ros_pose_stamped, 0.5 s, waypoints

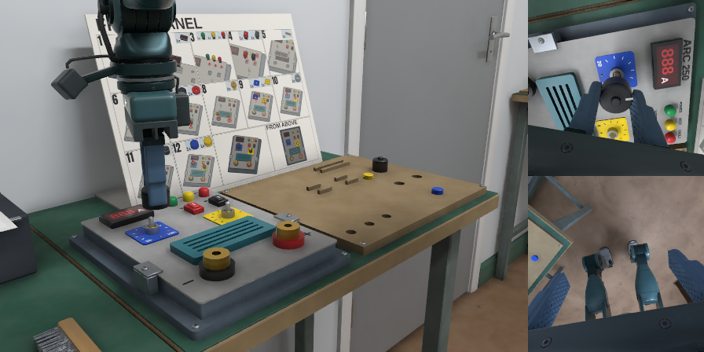R 412 -63 270, 0 0 -100, 0 -100 0, 110. L 245 630 75, 0 0 -100, 98 19 0, 32. Base. Camera -338 581 269, 94 -14 -30, -15 -99 -1
right_pose: {position: {x: 0.4116, y: -0.0625, z: 0.2701}, orientation: {x: -1.000, y: 0.000, z: 0.000, w: 0.000}}
right_gripper: {position: 0.1100}
left_pose: {position: {x: 0.2447, y: 0.6295, z: 0.0747}, orientation: {x: 0.636, y: 0.771, z: 0.001, w: 0.001}}
left_gripper: {position: 0.0323}
base: {forward: 0.0000, left: 0.0000, turn_left: 0.000}

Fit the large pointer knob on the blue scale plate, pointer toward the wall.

right_pose: {position: {x: 0.4118, y: -0.0627, z: 0.2700}, orientation: {x: -1.000, y: 0.000, z: 0.000, w: 0.000}}
left_pose: {position: {x: 0.2423, y: 0.6379, z: 0.0673}, orientation: {x: 0.634, y: 0.773, z: -0.001, w: -0.001}}
left_gripper: {position: 0.0000}
base: {forward: -0.0001, left: -0.0001, turn_left: 0.000}
